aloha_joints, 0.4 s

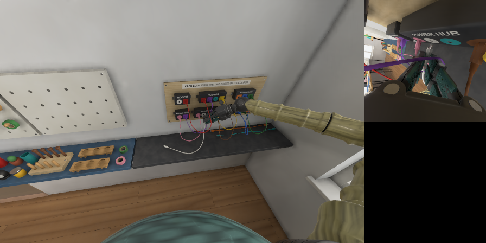R joints 96 70 75 110 -53 -40 26, 732 -253 921, 27 74 -62, 1 -64 -77, 11. Torso joints 577. Base. Camera 134 -12 1434, 76 -10 -65, -13 -99 0
[1.681, 1.220, 1.316, 1.917, -0.920, -0.696, 0.454, 0.10, 0.577, 0.000, 0.000, 0.000]

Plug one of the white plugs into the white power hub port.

[1.679, 1.192, 1.315, 1.887, -0.908, -0.703, 0.445, 0.00, 0.577, 0.000, 0.000, 0.000]
